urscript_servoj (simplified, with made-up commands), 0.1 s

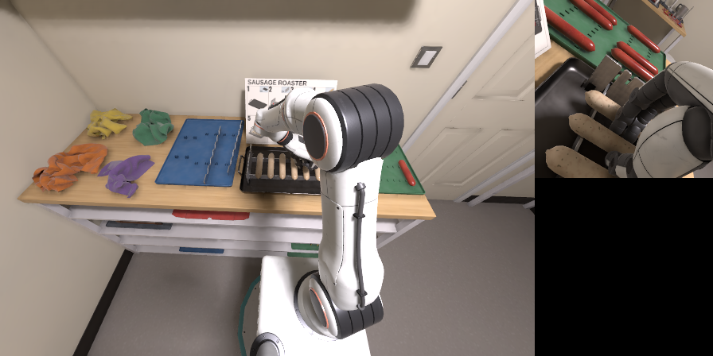R joints -21 23 106 -70 90 105, 565 19 907, 0 -14 -99, 1 -99 14, 20, tips 21 46 176, 33 88 178, 9 88 178, -15 61 79, -31 60 72. Torso joints 477. Base. Head 3 53. Camera 15 161 1535, 60 3 -80, 5 -100 0
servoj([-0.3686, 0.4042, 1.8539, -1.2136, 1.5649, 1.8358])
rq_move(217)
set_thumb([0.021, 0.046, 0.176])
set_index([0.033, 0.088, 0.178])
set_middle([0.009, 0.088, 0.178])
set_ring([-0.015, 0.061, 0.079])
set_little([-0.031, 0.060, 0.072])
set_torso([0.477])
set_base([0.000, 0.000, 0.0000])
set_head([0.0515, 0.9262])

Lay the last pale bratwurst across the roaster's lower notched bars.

servoj([-0.3677, 0.4013, 1.8542, -1.2135, 1.5658, 1.8334])
rq_move(245)
set_thumb([0.021, 0.049, 0.175])
set_index([0.033, 0.087, 0.177])
set_middle([0.009, 0.086, 0.177])
set_ring([-0.014, 0.061, 0.079])
set_little([-0.030, 0.059, 0.072])
